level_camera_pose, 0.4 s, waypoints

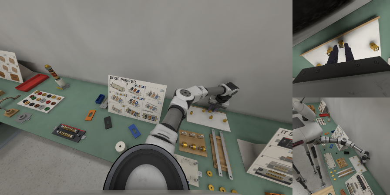R 510 636 430, 0 100 0, 87 0 -49, 21. Base. Head 0 49. Camera 685, 0 75 66, 100 0 0
R628659358500600500587500451021 B500500500 E500500

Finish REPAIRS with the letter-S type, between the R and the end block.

R627659358500600500587500451000
